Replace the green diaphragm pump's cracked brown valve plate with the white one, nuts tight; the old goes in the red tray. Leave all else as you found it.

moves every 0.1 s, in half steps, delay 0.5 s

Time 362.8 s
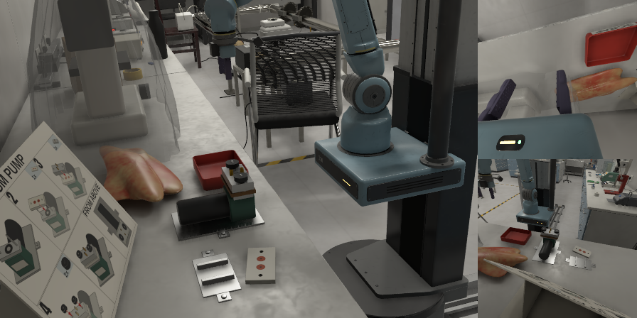C523 R484590602500600500527500404072e560509606

hold
R501502488500512500500
R501506469500530500494
R500510447500548500500
R499512432500564500500
R501514422500572500496
R501514422500574500500
R501514422500576500500
R500516420500578500496
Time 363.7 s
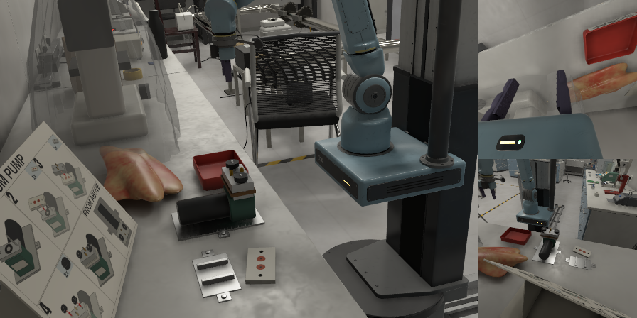C523 R484591595500600500506500400066e559509604

R500516418498578500500
R501514416498580500495
R503514416500580500500
R501516414500582500500
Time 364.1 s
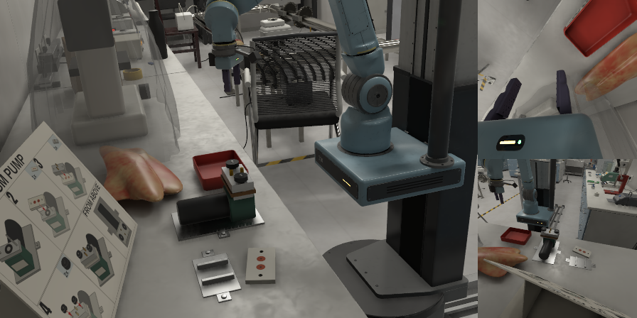C523 R484595576499600501446500416060e556510599

R501516414500584500496
R500516412500586500500
R502516410498586500496
R502518408498588500500
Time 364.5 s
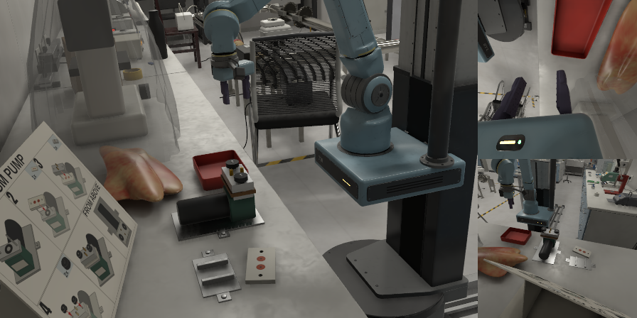C523 R484598560500600501411500454053e552512591

R502516408500588500496
R501516406500590500500
R499518405500590500500
R501522424500574500500
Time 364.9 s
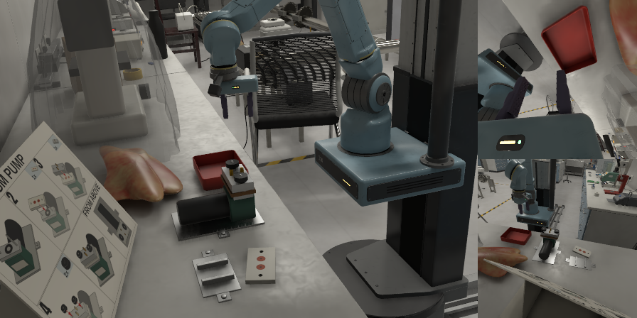C523 R484601541500600500401500516045e549516579

R500526455500544500500
R500520482498520502500
R499512496
hold
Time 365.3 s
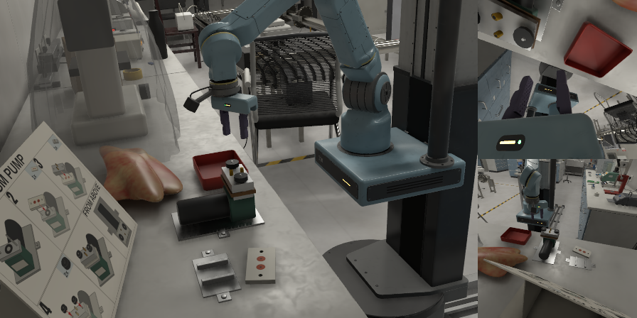C523 R485605520500600500433500574041e547524563

R500500500500500500500
hold
hold
R496508501
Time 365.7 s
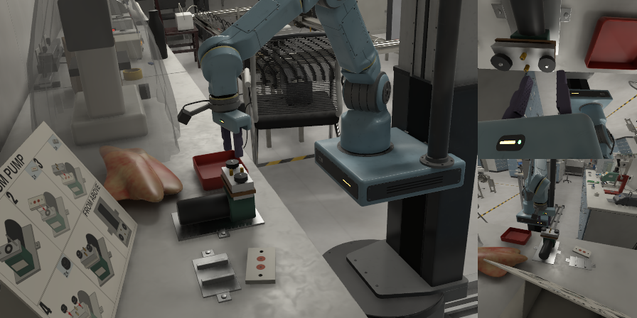C523 R485609514500600500450500587041e547527558

R494524499
R495534497e499516477
R497532497e502516474
R501524496
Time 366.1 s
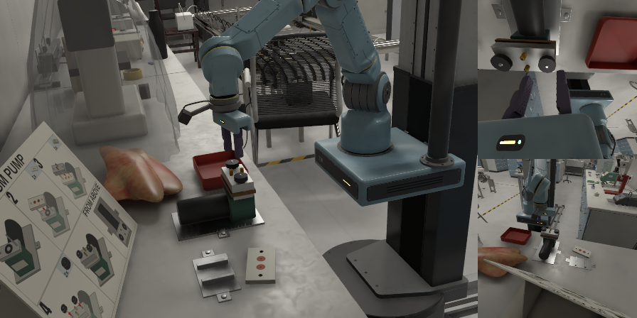C523 R485609514500600500450500587041e547527558

R503512497500500500460
R503504495
hold
hold
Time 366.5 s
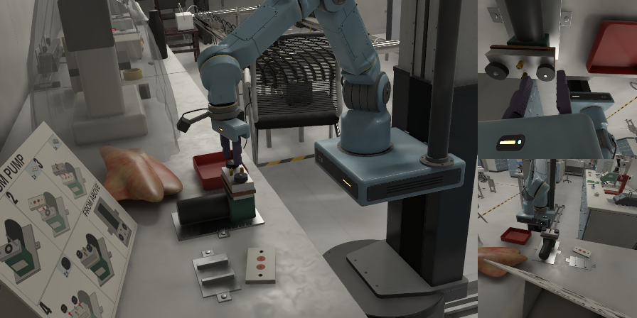C523 R484615513500600500450500587041e547530554

hold
hold
hold
R498498500500488500500
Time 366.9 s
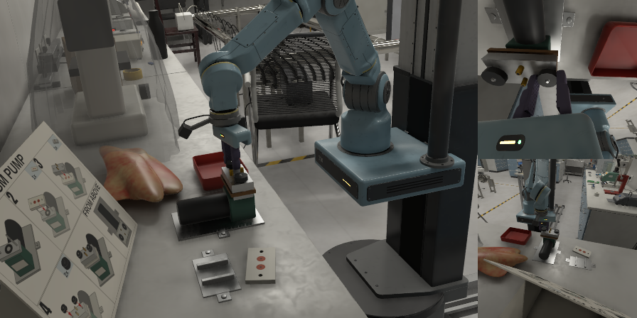C523 R484617513500600500450500587029e547530553

R497498497500470500500
R495498495500440500500
R494498492500410500500
R492498488498394500500
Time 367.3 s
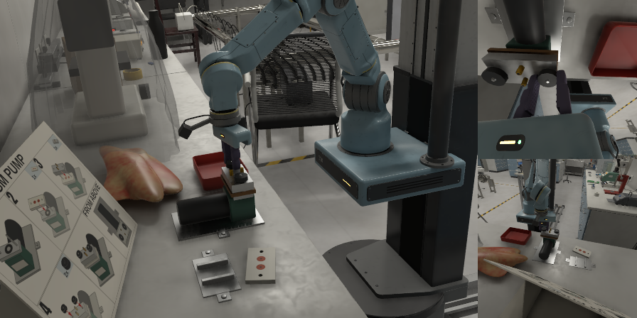C523 R484617513500600500450500587028e547530553

R495498487498390500500
R499498487498388500500
R501498486498388500500
R503498486498388500500
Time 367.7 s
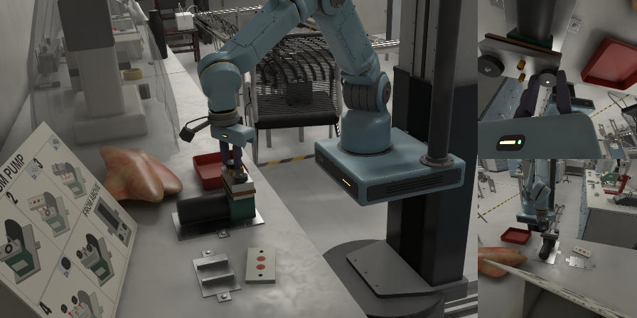C523 R483617512500600500418500557028e543530555

R507498487498388500500
R509498490498388500500
R510498492498388500500
R512496494498388500500
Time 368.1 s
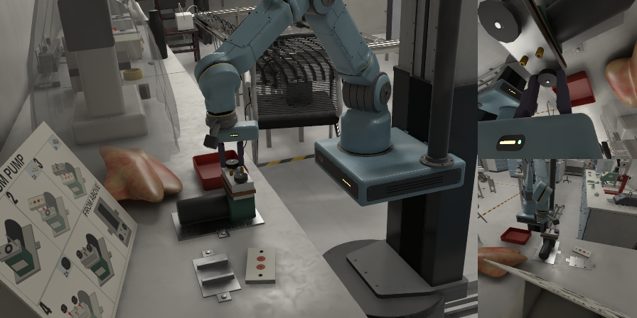C523 R483617509500600500406500467028e538531559

R513496497498388500500e480500526
R513496499498388500500e480498526
R514496503498388500500e482498525
R513496505500388500500e484498525
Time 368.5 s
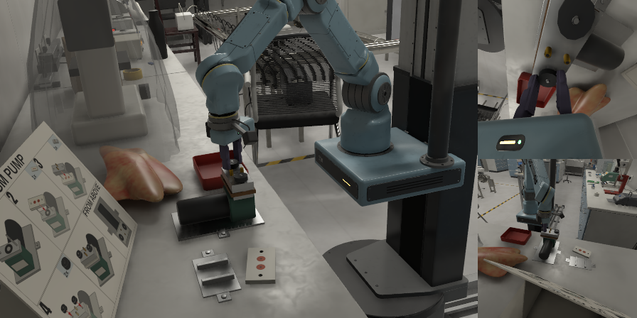C523 R485617506500600500462500408028e534531562

R510496509498390500500
R508496510498388500500
R508498512500388500500
R505498513500388500500
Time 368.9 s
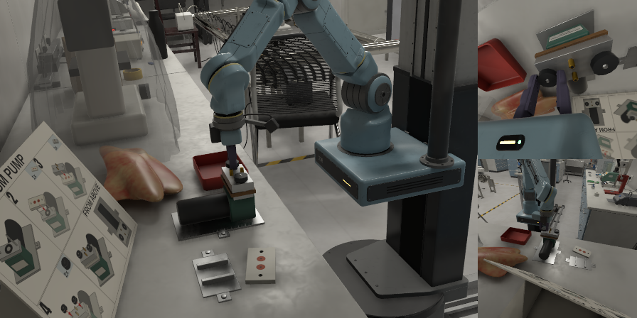C523 R488617507500600500544500410028e530531567

R501498513500392500500
R499498514500394500500
R497498514500392498500
R493498511500394498500
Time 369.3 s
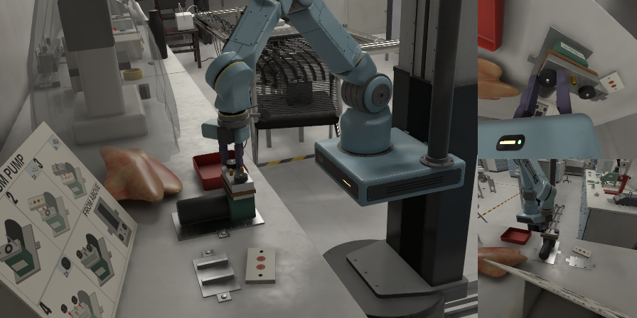C523 R490617508500600500593500464028e527531573

R491498510500398498500
R490498508500396498500
R488498506500398498500e470518522
R489498504500400498500
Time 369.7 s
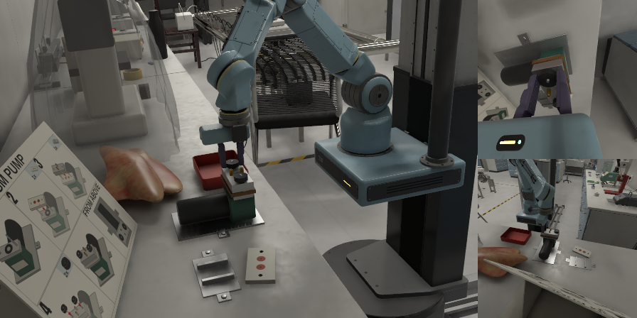C523 R489617511500600500590500543028e523532578

R487496501500398498500
R488498499500398498500e463530520
R488498497500396498500e440554531
R489498495500394498500e427574533
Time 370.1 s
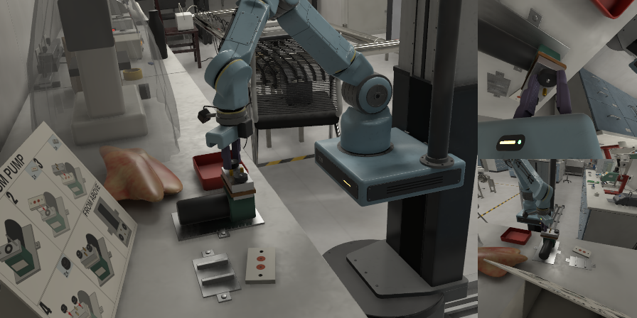C523 R487617513499600500535500594028e517534583

R493496496498426498500e448558523
R496498499498470498500e477528509
hold
hold
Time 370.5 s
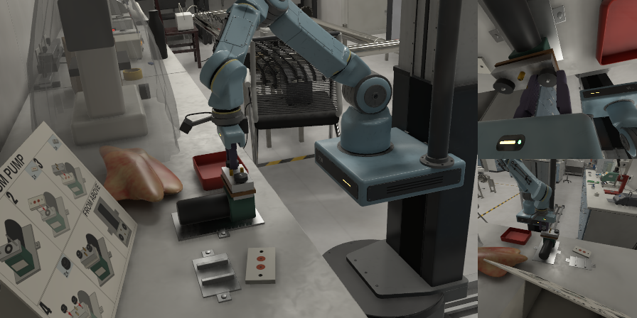C523 R485616513499600500459500591028e509542587

R500498502498500500512
hold
hold
hold
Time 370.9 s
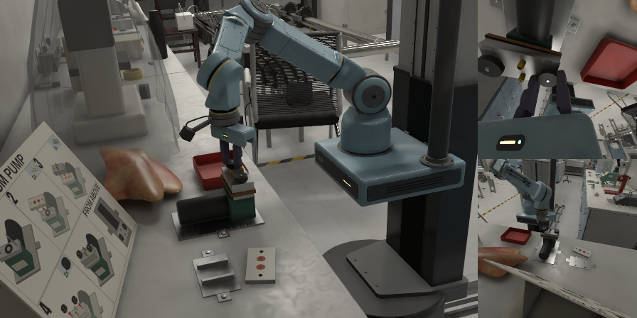C523 R484616512500600500431500572028e502549590

R500500498500502498500
R502494502500516498500
R502488509500538500500
R506484510502566500500e529462498
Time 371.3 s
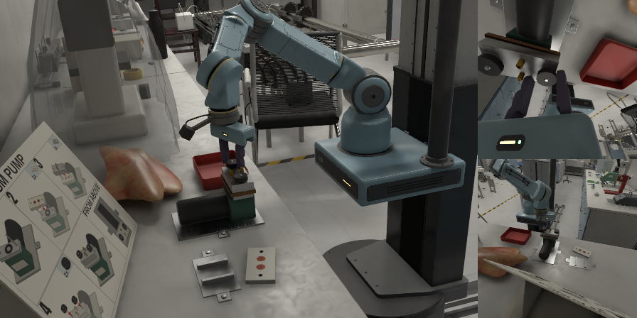C523 R484616512500600500431500572040e502549591

R513486507502590500500e558434478
R518490502500600500500e578424464
R514492501500604502500e572440465
R513496497500604502500e549464474
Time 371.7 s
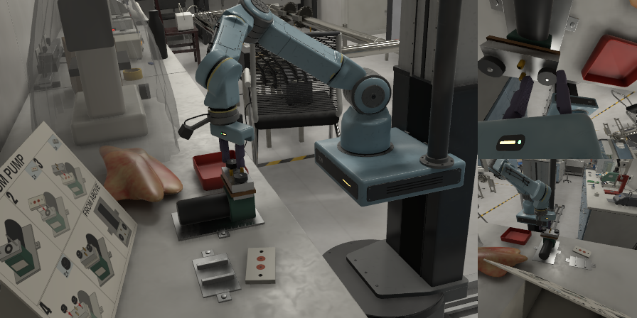C523 R484615513500600500441500581040e503548591

R513500495500600500500
R512500492500602500500
R511500488500602500500
R509498486500604500500
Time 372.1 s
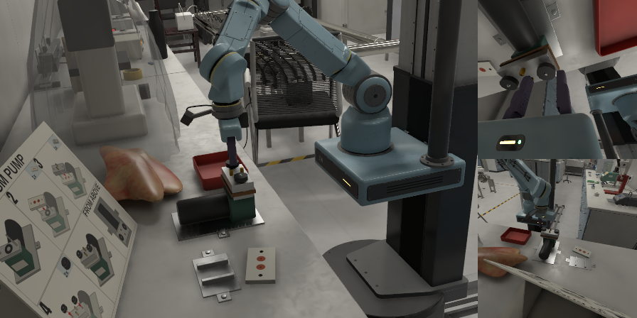C523 R487613514500600500510500600040e517534585

R505500487502606500500
R501500486502606500500
R499500485500606500500
R497500487500608500500
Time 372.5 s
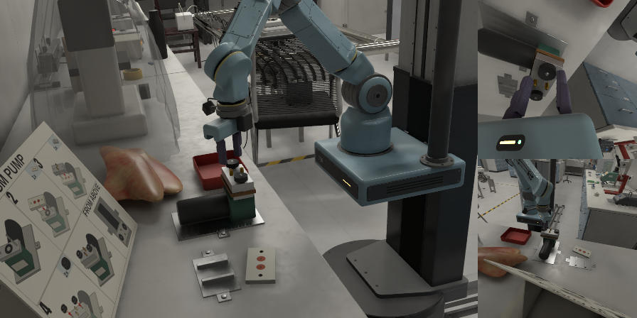C523 R489613512500600500576500565040e523531581

R495500487502612500500
R492500488502610500500
R490500491500610500500
R489500493500610500500
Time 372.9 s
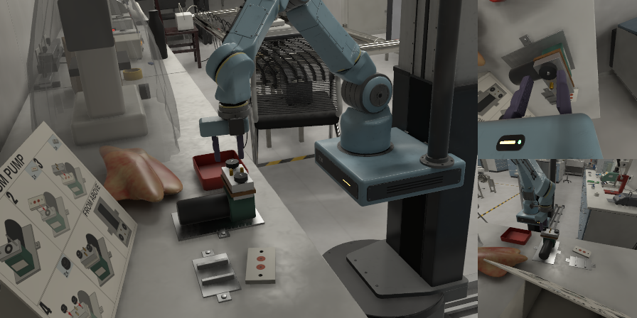C523 R490613509501600500600499491040e527529575

R489500493502612500500e511504480
R487500495502614500500
R484500500500616500500
R487500503500616500500
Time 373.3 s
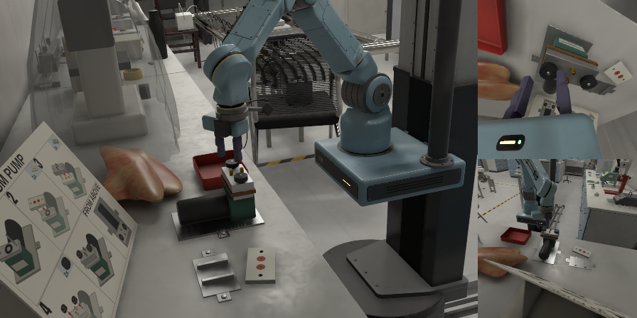C523 R488612507500600499551499414040e531529569

R487500505500616500500
R488500508500616500500
R487500511500618500500
R491500514500616498500
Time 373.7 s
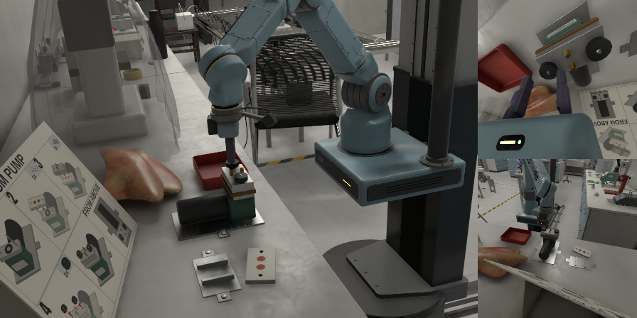C523 R485612506500600500467500405040e534530565

R494500517500616498500
R498502518502616500500
R502502517502614500500
R507504516500614500500
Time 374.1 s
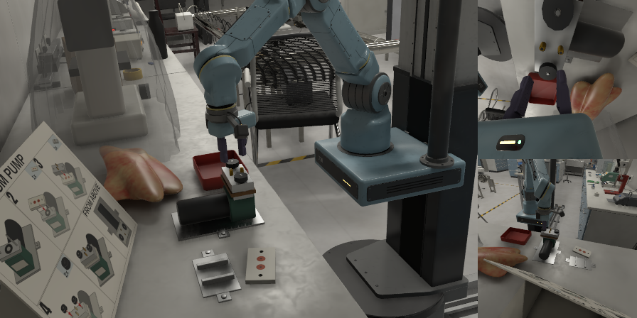C523 R483612508500600500411500455040e538530560

R509504514500604500500e523496489
R510508509500580500500e516498491
R507510506500556500500
R507512504500544500500
